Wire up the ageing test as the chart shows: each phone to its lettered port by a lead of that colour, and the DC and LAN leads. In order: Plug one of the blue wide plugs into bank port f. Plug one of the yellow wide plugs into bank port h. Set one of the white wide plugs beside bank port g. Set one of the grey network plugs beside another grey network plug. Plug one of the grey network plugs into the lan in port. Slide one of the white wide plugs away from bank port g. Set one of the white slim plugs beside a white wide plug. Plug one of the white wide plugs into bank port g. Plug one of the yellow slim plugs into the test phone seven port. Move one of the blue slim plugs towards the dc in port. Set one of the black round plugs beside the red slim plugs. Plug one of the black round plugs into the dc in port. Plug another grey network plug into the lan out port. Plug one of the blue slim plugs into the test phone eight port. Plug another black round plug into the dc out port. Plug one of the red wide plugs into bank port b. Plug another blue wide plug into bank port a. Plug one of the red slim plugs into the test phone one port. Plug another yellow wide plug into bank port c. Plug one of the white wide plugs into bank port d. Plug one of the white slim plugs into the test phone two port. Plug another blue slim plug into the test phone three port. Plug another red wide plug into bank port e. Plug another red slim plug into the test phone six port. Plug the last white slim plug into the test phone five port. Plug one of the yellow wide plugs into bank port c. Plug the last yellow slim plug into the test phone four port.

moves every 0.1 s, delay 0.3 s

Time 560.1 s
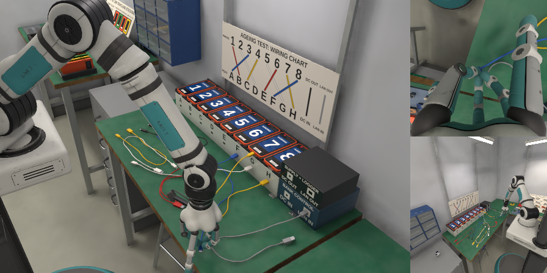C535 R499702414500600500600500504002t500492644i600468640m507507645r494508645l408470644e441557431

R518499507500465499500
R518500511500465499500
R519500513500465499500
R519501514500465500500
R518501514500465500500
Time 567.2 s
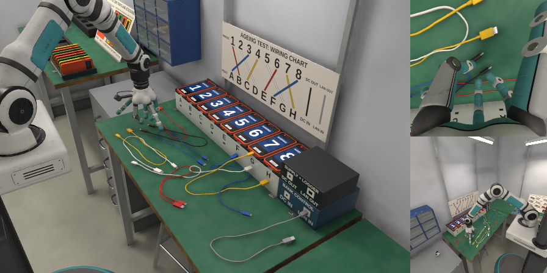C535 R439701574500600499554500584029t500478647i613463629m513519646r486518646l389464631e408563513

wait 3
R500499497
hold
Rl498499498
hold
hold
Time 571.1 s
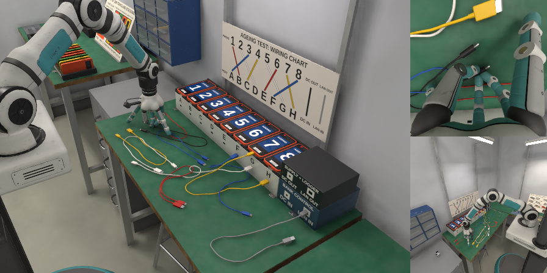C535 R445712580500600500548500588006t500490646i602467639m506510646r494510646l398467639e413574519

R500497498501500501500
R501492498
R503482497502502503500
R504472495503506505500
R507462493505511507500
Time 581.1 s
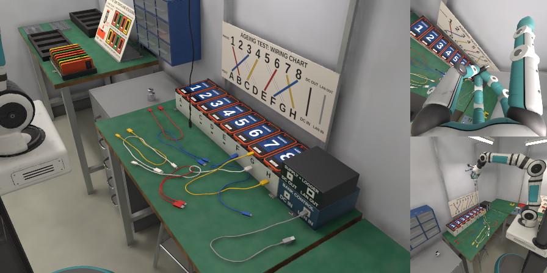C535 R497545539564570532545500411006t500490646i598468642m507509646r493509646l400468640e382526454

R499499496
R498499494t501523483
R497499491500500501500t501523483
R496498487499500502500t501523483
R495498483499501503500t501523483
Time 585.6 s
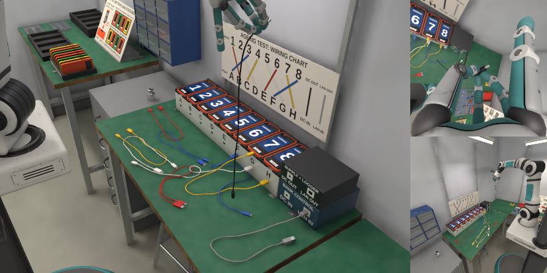C535 R531565449564576502503500400006t500490646i598468641m507509646r493509646l400468640e389527449

Rt502523483
Rt502523483
Rt502523484
Rt502523484
Rt502523484
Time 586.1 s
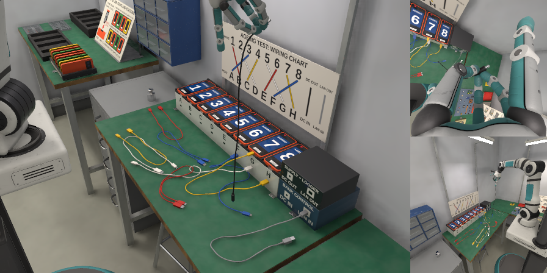C535 R531565448564576502503500400006t500490646i598468641m507509646r493509646l400468640e389527449

Rt502523483
Rt502523483
Rt502523483
Rt502523483
Rt502523483
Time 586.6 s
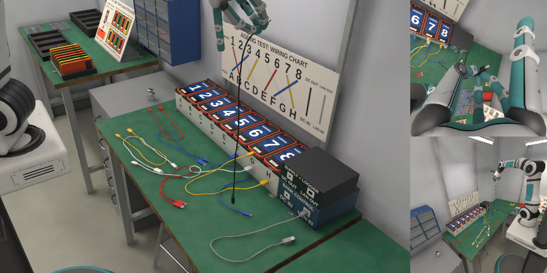C535 R531565448564576502503500400006t500490646i598468641m507509646r493509646l400468640e389527449

Rt502523483
Rt502523483
Rt502523483
Rt502523483
Rt502523484
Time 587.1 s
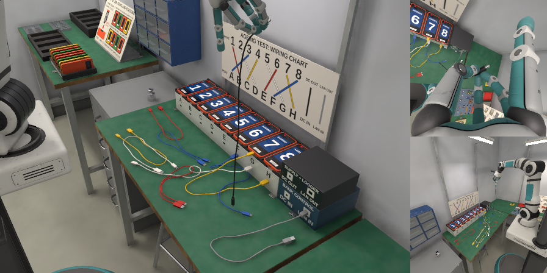C535 R531565448564576502503500400006t500490646i598468641m507509646r493509646l400468640e389527449

Rt502523484m494482488
Rt502523483
Rt502523483
Rt502523483
Rt502523483
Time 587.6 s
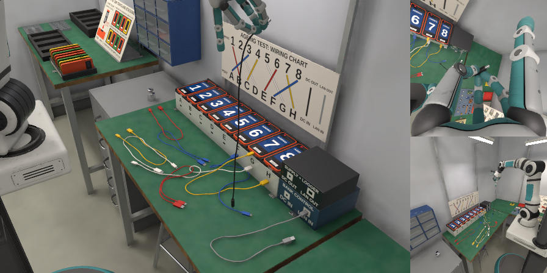C535 R531565448564576502503500400006t500490646i598468641m507509646r493509646l400468640e389527449

Rt502523483
Rt502523484
Rt502523484
Rt502523484
Rt502523483
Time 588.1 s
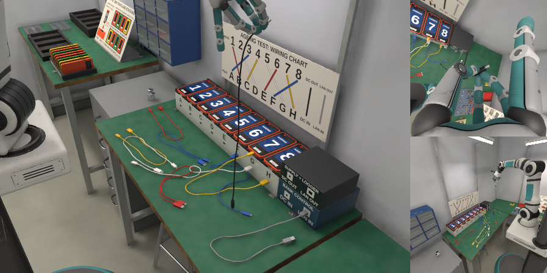C535 R531565448564576502503500400006t500490646i598468641m507509646r493509646l400468640e389527449

Rt502524483
Rt502524483
Rt502523483
Rt502523483
Rt502523483
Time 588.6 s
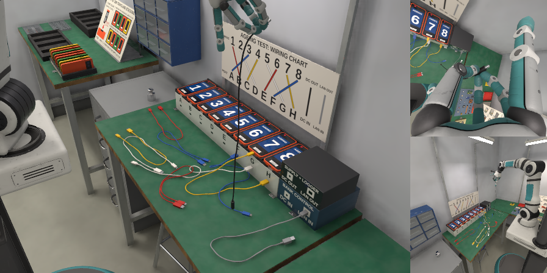C535 R531565448564576502503500400006t500490646i598468641m507509646r493509646l400468640e389527449

Rt502524483
Rt502523484
Rt502523484
Rt502523484
Rt502524483
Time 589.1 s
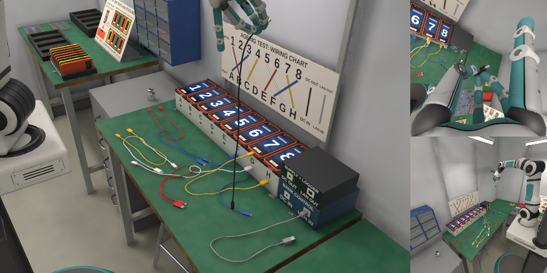C535 R531565448564576502503500400006t500490646i598468641m507509646r493509646l400468640e389527449

R499500498t502524483
R498500497t502524483
R497501494500500501500t502523484
R495503491t502523484
R495505489500500501500t502524483
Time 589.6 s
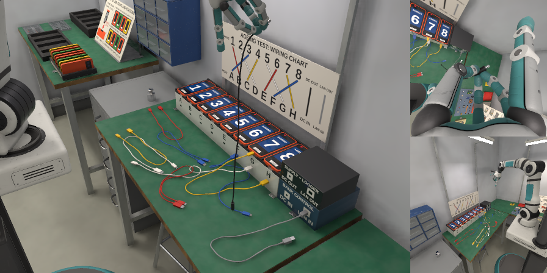C535 R531565448564576502503500400006t500490646i598468641m507509646r493509646l400468640e389527449

R494507489500500501500t502524483
R494509491500500502500t502524483
R494511493t502524483
R492513492500501502500t502524483
R487514490500502503500t502524483
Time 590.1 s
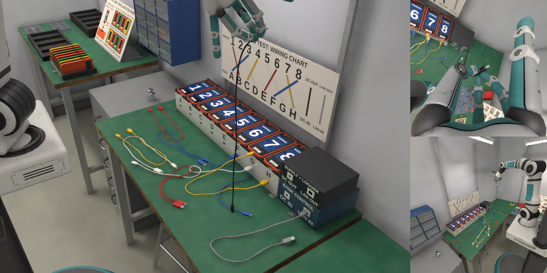C535 R528568444563578502503500400006t500490646i598468641m507509646r493509646l400468640e388527448

R483513488500502503500t502524483
R480513486500502503500t502524483
R477514485500503505500t502524483
R475516483500503507500t502524483r505483489
R473519481500504509500t502524483
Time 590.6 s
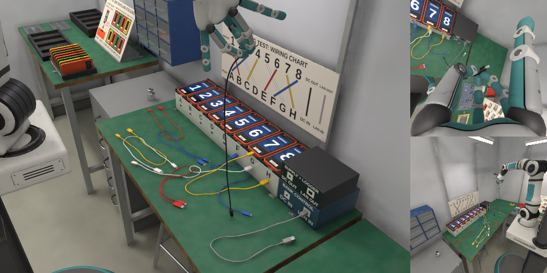C535 R522575439560580500501500400006t500490646i598468641m507509646r493509646l400468640e384526448

R471523479500504512500t502524483
R469525478501504514500t502524483
R469527477501504515500t502524483
R469528477501504514500t502524483
R468530478501503513500t502524483
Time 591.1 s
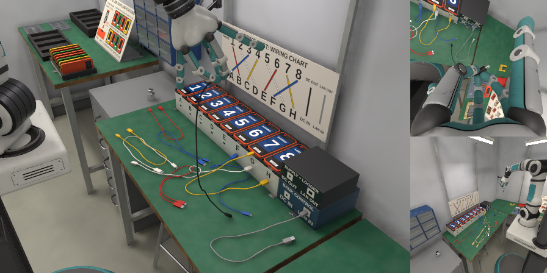C535 R509585430548588498495500400006t500490646i598468641m507509646r493509646l400468640e379526449

R467532478501503511500t502524483
R468534479500503509500t502524483
R468535479500502508500t502524483
R468536480501501507500t502524483
R470538482501501506500t502524483
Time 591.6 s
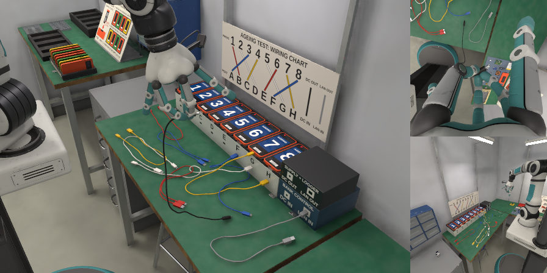C535 R491601418526597497489500401006t500490646i598468641m507509646r493509646l400468640e379526448

R473540486500499504500t502524483
R476542490500498502500t502524483
R478543492500497501500t502524483
R480544496499495501500t502524483
R482545500499493501500t502524483
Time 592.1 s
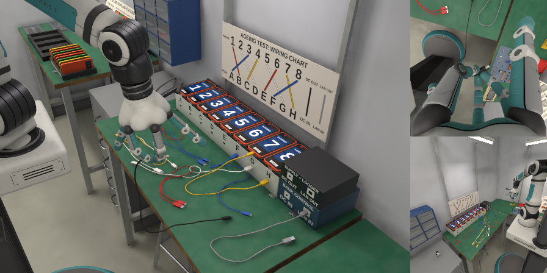C535 R474624408514599499488500401006t500490646i598468641m507509646r493509646l400468640e378526448

R485546506500490502500t502524483
R488547511500487502500t502524483
R490548515500486502500t502524483
R491548518499485503500t502524483
R493546520499485503500t502524483
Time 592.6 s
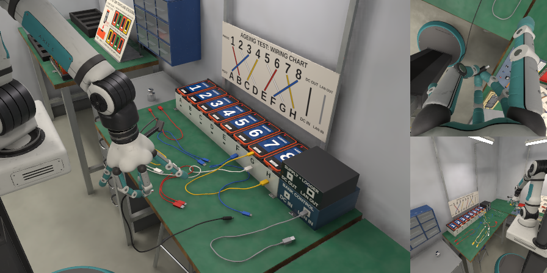C535 R464649408512599500501500400006t500490646i598468641m507509646r493509646l400468640e383526446

R497544522499485503500t502524483
R501542525500486503500t502524483
R507539529499486503500t502524482
R511537531499487502500t502524482
R513535532499488502500t502524482
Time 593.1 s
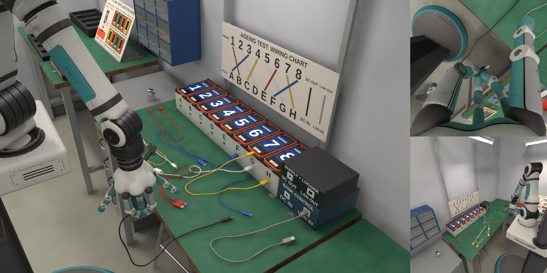C535 R460672417507600501526499403006t500490646i598468641m507509646r493509646l400468640e399529440

R515532531499490502500t502524483
R518528529500492501500t502524483
R521523526500495501500t502524483
R524518523500497500500t502524483
R527514522t502524483
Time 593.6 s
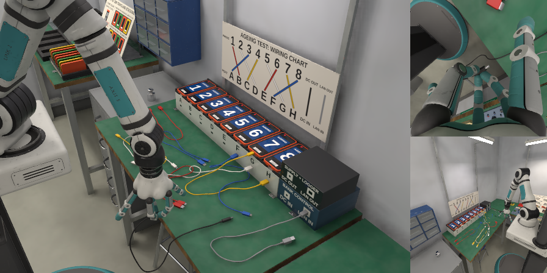C535 R467694435500600500549499413006t500490646i598468641m507509646r493509646l400468640e421539441

R528512521t502524483
R527511520t502524483
R526511519t502524482
R524510517t502524482
R522509515t502524482
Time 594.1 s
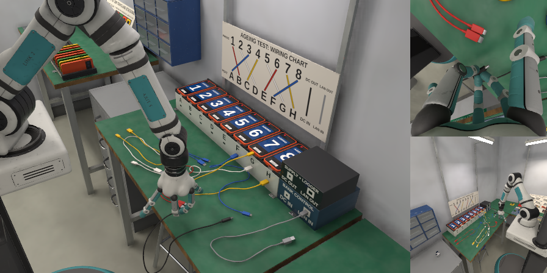C535 R482703448500600499553500415006t500490646i598468641m507509646r493509646l400468640e435549448

R521508513t502524483
R520507512t502524483
R518507511t502524483
R515506510t502524483
R512504508t502524483
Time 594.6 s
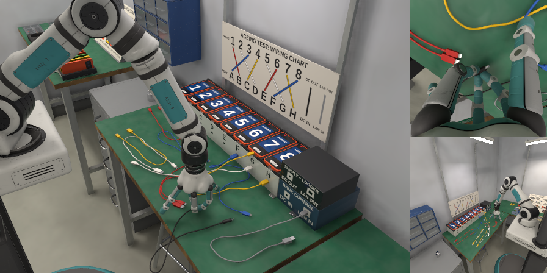C535 R495709456500600500553500415006t500490646i598468641m507509646r493509646l400468640e443557453

R509502505t502524482
R506501503t502524482
Rt500523484m488484487r512485487
R500500501
hold
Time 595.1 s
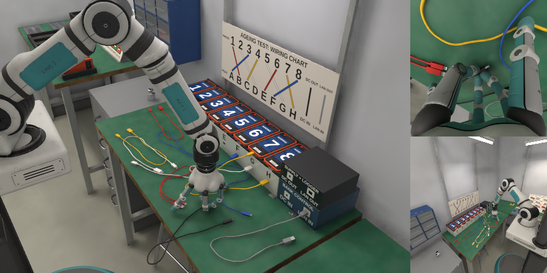C535 R502712461500600500553500415006t500490646i598468641m507509646r493509646l400468640e447563456

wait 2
Rt500521485i503499498m490485488r510486488l499500499
Rt500510493i508498494m495493494r504493494l494498496
Rt500496499i513496490m502502499r498502499l493498495
Rt500490501m505506501r495506501l491497493
Rt500490501i508497493m506507501r495507502l493498494
Ri506498494l495498495
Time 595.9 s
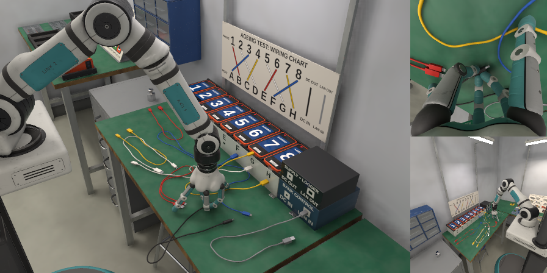C535 R502712461500600500553500415006t500490646i600468640m506510646r494510645l399467639e448563456

Rt500498501i504499496m502502501r498502501l496499496
Rt500501500i504499496
R499497499t500501500
R499493499t500500499
R499487499t500497500m501502500r499502500
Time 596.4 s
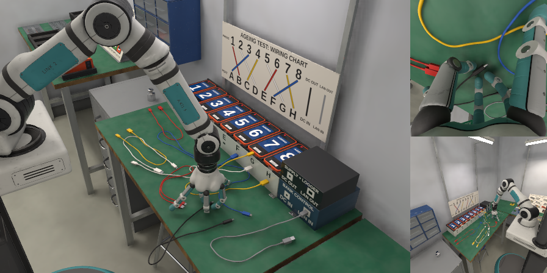C535 R502712461500600500553500415025t500479647i609465633m512517646r488517647l392465633e448563456

R500479500
R501475499501503499500r498502500
R501478498503507498500t500498500m502502500r498502500
R502485495506513495500
R504493493508520493500
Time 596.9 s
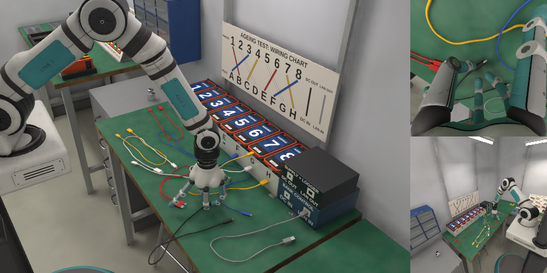C535 R503707461500600500553500415028t500478647i609465633m513518647r487518647l391465633e445560456

R505499491510525492500
R507502490511527492500
R507502490512527493500
R506502490512526495500
R506501489511526496500
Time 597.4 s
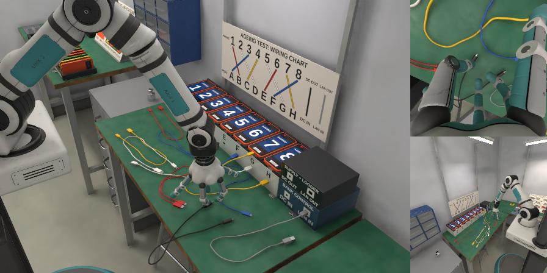C535 R505700459512599510526507404033t500476647i609465633m514519647r486520647l391465633e441554451

R505502490511525497500
R505502490512524497500
R506501489512524497500
R506500489513525497500
R505501488514526497500
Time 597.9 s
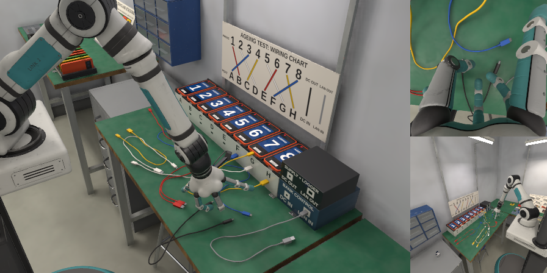C535 R509702454528594520479527406033t500476647i609465633m515520647r486520647l391465633e441554445

R505502487516526496500
R505502487517525495500
R504501487516524495500
R502501489513518496500
R501501493509512497500
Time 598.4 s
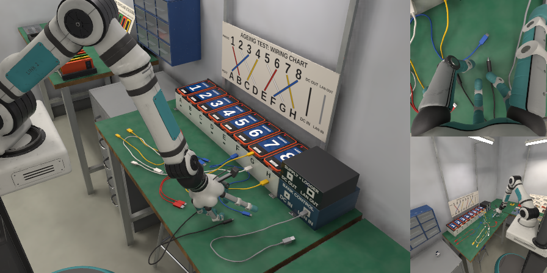C535 R513703448544586527443550435033t500476647i609465633m515520647r486520647l391465633e442557438

R500500497505506498500
hold
hold
hold
hold
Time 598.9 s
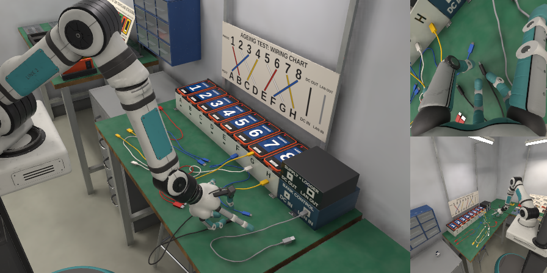C535 R515704443557577529432564465033t500476647i609465633m515520647r486520647l391465633e444560433

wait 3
R500505501500502500500
R501511502500504500500
R500513502
R499511501t500502500m498498500r501498500
R499507500t500503499i503499497m498498499r502498499
R499502499t500506498i501499499m496495498r504495498l499499499
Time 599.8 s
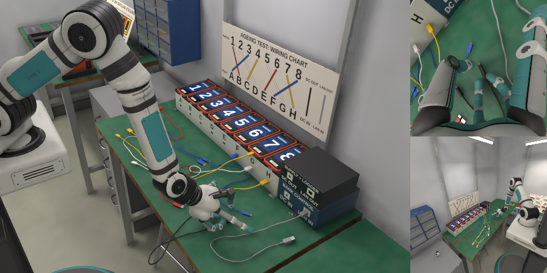C535 R515706444558577528431564467033t500476647i609465633m515520647r486520647l391465633e446562434

R499501500t500502500i504498496m498498500r502498500l496498496
R499501500t500501500i504499496m499499500r501499500
R499501500t500503499i501500499m498497499r502498499l498500498
R498501499t500501501i503499497m499499501r501499501l497499497
R498502499t500503501i503499497m498498501r502498501
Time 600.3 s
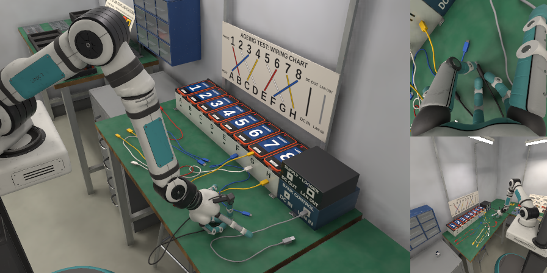C535 R515710444558577527430564468023t500480645i609464632m512516646r488516646l391465633e448565433

R497502499t500503501m498498501r502498501
Rt500505500m498498501r503498501
R498502500t500502499m498500500r502500500l498499498
R498502499t500504497i500499500m497499498r502499498l501500500
R498502499i497501502l503501502
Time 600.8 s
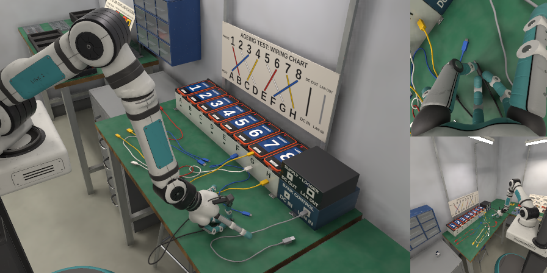C535 R515711443558577527430564468017t500482647i610464632m510512646r490512646l390464632e448566433

R498502499t500504499i496501503m497499499r503499499l504501503
R497502499i496501503l501501501
Ri494502504l499500499
Ri494502504
Ri495502504m497502500
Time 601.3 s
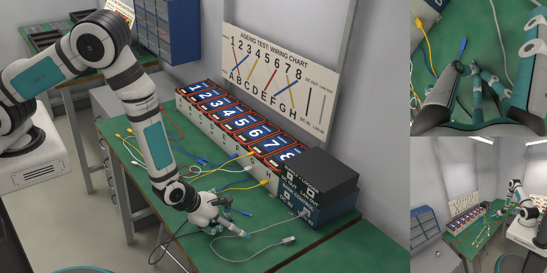C535 R514712443558577527431564468007t500489644i607465634m508507644r491507644l396466637e448566433

R499500500i496502503l497499498
Ri497501502
R499497500
R499494500
R499491500m497501500r503501500
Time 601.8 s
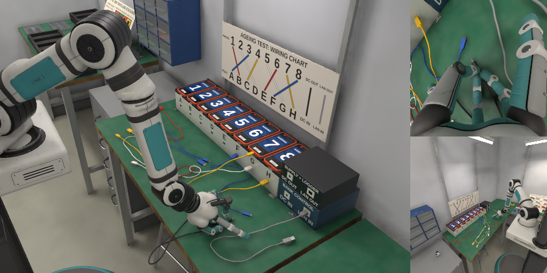C535 R514712443558577527431564468004t500490644i600468639m508506644r491506644l399467639e449566433

R499489500
R499488500
R499488500t500502499i499500500m496498499r504499499
Ri497501502m496498498r504498498l502501501
R499497499t500501500i497501502m497499499r503499499
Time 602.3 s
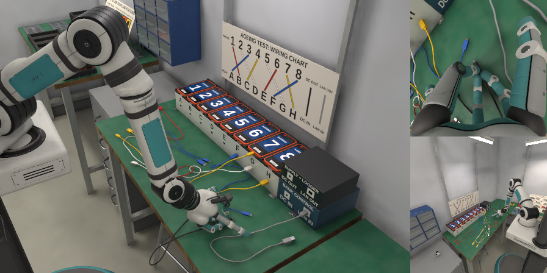C535 R514709443558577527430564468006t500490644i598468641m508508645r491508645l396466637e447564433

Ri499501501m497499499l501500500
Ri501500499r504499499l497499498
Rm496499499l495498496
Ri502499499
Rt500501500i502499499l496499497
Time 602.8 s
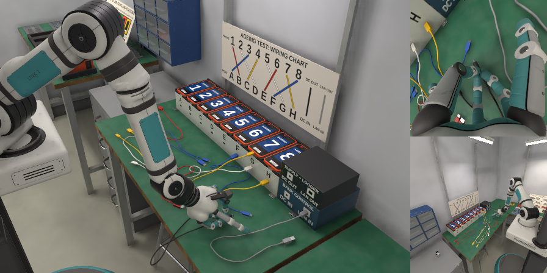C535 R513706443558577527430564468004t500492644i595469642m508507645r491508645l401468640e445562433

hold
hold
Rm496498498
Rr504498498
hold
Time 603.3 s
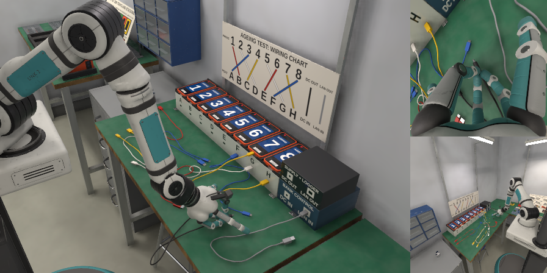C535 R514706443558577527430564468004t500492644i598468641m508507646r491507646l398467639e445562433

hold
hold
Rr504499499
hold
R500499500
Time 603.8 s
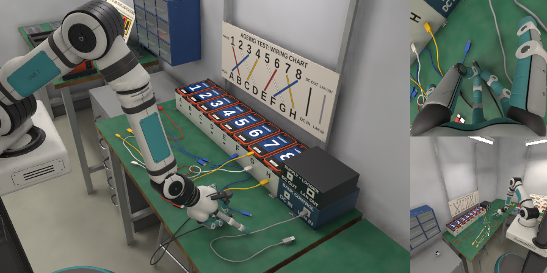C535 R514706443558577527430564468003t500492644i598468641m508506645r491507645l397467638e445562433

R502498497500501499500t500501500
R503497497
R501498498
Rr505498498
hold
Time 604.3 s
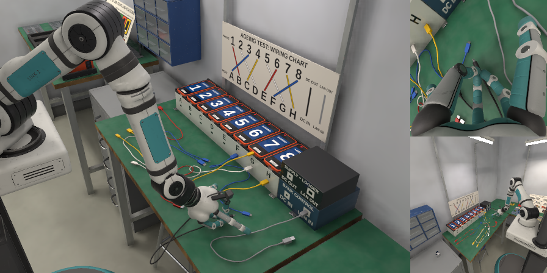C535 R514706443559576527431564468003t500493644i598468641m508506645r492507646l397467638e445562433

hold
hold
hold
hold
hold
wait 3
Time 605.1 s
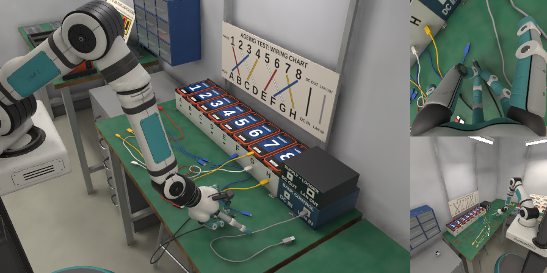C535 R515706442559576527431565468002t500493644i598468641m508506645r492506646l397467638e445562433

hold
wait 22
R503498501
R507498502501499499500
R513498504501497497500
R518497506502497496500
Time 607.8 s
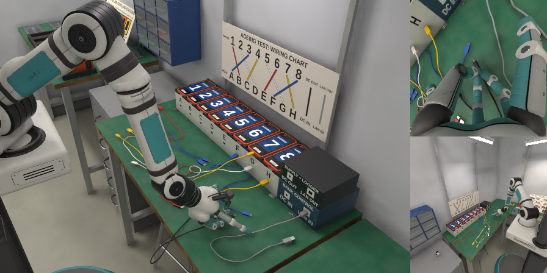C535 R515706442559576527431565468002t500493644i598468641m508506645r492506646l397467638e445562433

R521497507502497497500
R522496506502496497500
R522496506502496496500
R523496507503496496500
R523497507503496496500
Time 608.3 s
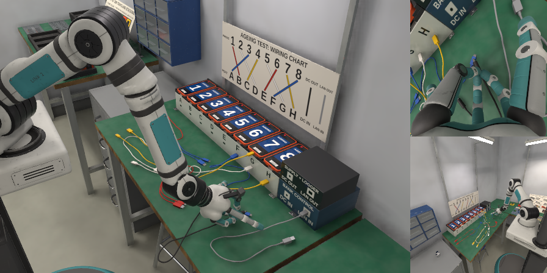C535 R524705445561573532435569467002t500493644i598468641m508506645r492506646l397467638e447565433

R522497507502496496500
R522496507502497496500
R523496507502497496500
R523496506502496496500
R522497506502496496500
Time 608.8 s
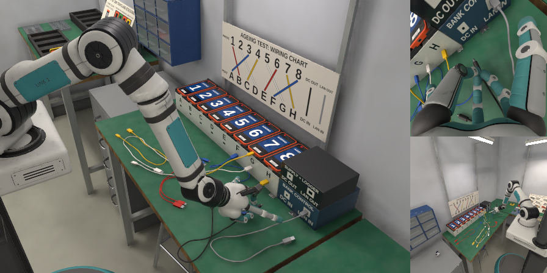C535 R537703449563567539443574465002t500493644i598468641m508506645r492506646l397467638e451570434

R522496507503497496500
R520497507502497496500
R515497505501498497500
R510497503501499498500
R504498501501499499500
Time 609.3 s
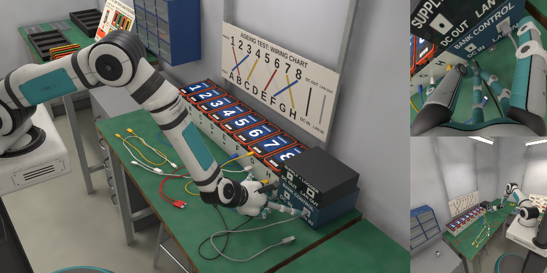C535 R550702453565561546450579465002t500493644i598468641m508506645r492506646l397467638e455577434

hold
R499499500
hold
hold
hold
hold
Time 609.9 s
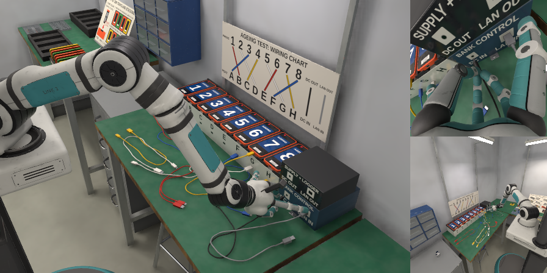C535 R554701454565559548453581465002t500493644i598468641m508506645r492506646l397467638e456580434

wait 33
R500499501
R502499502
R503499503
R502500503
R501501503
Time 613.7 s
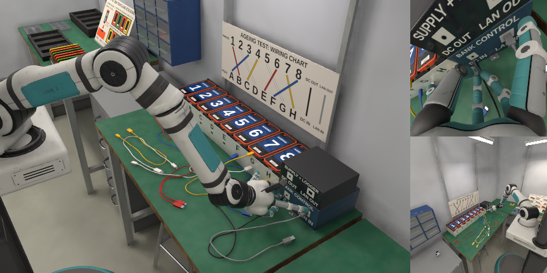C535 R554701454565559548453581465002t500493644i598468641m508506645r492506646l397467638e456581434

R501501502
R501501501
R500501501
R500501502
R501501502
